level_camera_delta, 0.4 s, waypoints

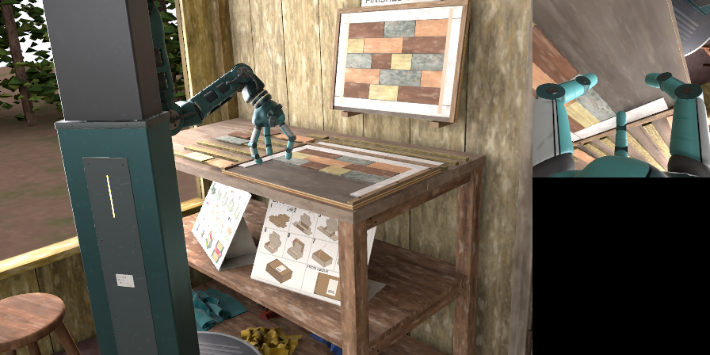R -12 400 1530, 4 100 2, -93 3 36, 80, tips 0 -49 152, 42 24 153, -42 24 153. Base. Camera 452, -2 29 96, 100 8 0

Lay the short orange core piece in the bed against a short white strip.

R363508587498502504501t500500500i500500500m500500500 B500500500
